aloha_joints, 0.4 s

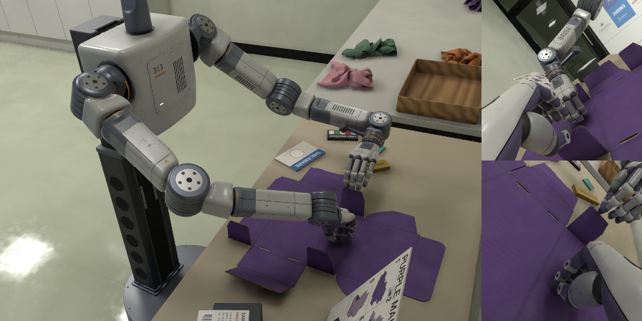R joints 63 12 -79 48 103 -56 -73, 621 -5 15, 7 1 -100, -6 100 1, 0, tips 12 46 121, 21 44 123, 4 49 124, -12 51 122, -28 53 109. L joints 44 20 -19 44 103 -89 -95, 611 147 94, 2 -63 -78, -2 78 -63, 15, tips 15 -37 121, 21 -67 125, 4 -67 126, -13 -67 122, -27 -69 109. Torso joints 720. Base. Camera 946 -924 964, -45 68 -57, 86 51 -7
[0.768, 0.344, -0.339, 0.774, 1.805, -1.547, -1.651, 0.16, 0.015, -0.037, 0.121, 0.021, -0.067, 0.125, 0.004, -0.067, 0.126, -0.013, -0.067, 0.122, -0.027, -0.069, 0.109, 1.103, 0.216, -1.387, 0.838, 1.796, -0.980, -1.283, 0.00, 0.012, 0.046, 0.121, 0.021, 0.044, 0.123, 0.004, 0.049, 0.124, -0.012, 0.051, 0.122, -0.028, 0.053, 0.109, 0.720, 0.000, 0.000, 0.000]

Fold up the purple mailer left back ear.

[0.780, 0.218, -0.329, 0.644, 1.807, -1.503, -1.747, 0.19, 0.015, -0.032, 0.124, 0.021, -0.067, 0.125, 0.004, -0.067, 0.126, -0.013, -0.067, 0.122, -0.027, -0.069, 0.109, 1.081, 0.193, -1.384, 0.774, 1.803, -0.984, -1.334, 0.00, 0.021, 0.080, 0.100, 0.019, 0.028, 0.113, 0.005, 0.039, 0.118, -0.012, 0.051, 0.122, -0.028, 0.054, 0.109, 0.718, 0.000, 0.000, 0.000]
